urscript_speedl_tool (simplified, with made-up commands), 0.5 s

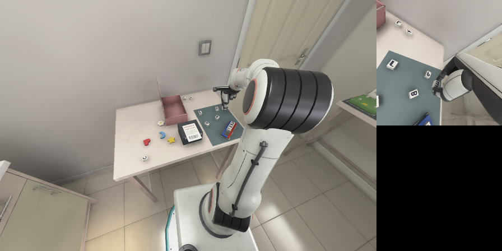R 245 566 657, 9 99 -7, 1 7 100, 9, tips 21 46 176, 22 87 178, 10 64 90, -15 60 80, -31 59 72. Base. Camera 633, 0 76 65, 100 0 0

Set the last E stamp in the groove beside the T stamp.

speedl(in_tool([0.013, -0.151, -0.001, -0.07, -0.07, -0.76]), a=5)
rq_move(255)
set_thumb([0.000, 0.000, 0.000])
set_index([0.000, 0.000, 0.000])
set_middle([0.000, 0.000, 0.000])
set_ring([0.000, 0.000, 0.000])
set_little([0.000, 0.000, 0.000])
set_base([0.000, 0.000, 0.000])
